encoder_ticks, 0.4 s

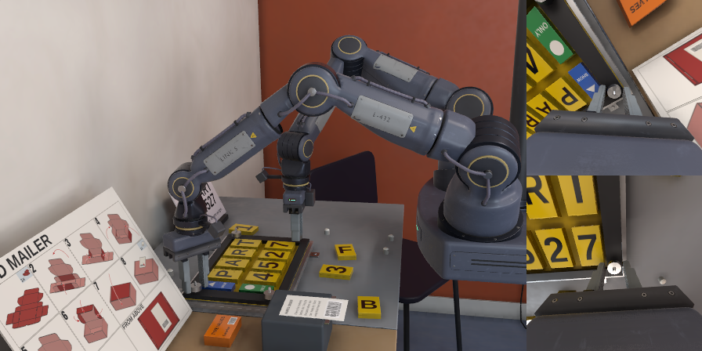R joints 6 64 31 96 -67 53 -115, 469 -56 843, 0 0 -100, 1 -100 0, 32. L joints -4 69 -24 57 3 54 135, 630 253 842, 0 0 -100, 62 78 0, 32. Torso joints 575. Base. Camera 202 1341 1413, 23 -93 -28, -97 -23 -4
2115,2774,2398,3140,1290,2654,736,32,2002,2831,1772,2693,2081,2667,3586,32,575,0,0,2048

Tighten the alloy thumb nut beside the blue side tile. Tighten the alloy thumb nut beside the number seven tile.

2121,2775,2401,3143,1288,2651,699,0,2001,2833,1766,2691,2090,2669,3617,0,575,0,0,2048
